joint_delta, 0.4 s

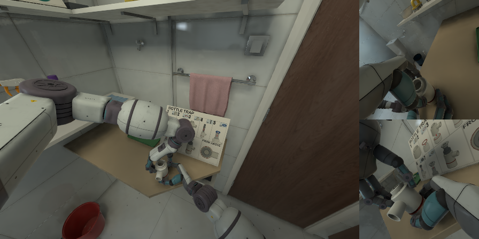R joints 33 25 -44 109 -143 22 -115, 572 153 26, -3 95 -31, 100 3 0, 58, tips 24 18 153, 31 96 155, 7 97 155. L joints 118 33 -114 110 95 -104 -165, 569 158 108, 0 -1 -100, 46 -89 1, 56, tips 22 -20 153, 33 -97 155, 8 -95 155. Torso joints 463. Base. Camera 211 12 660, 81 11 -57, 14 -99 0

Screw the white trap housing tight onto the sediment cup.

R502503498496504497499485t497537491i499477495m500488497 L496517526458595506639503t500502500i500499500m500498500 B500500500
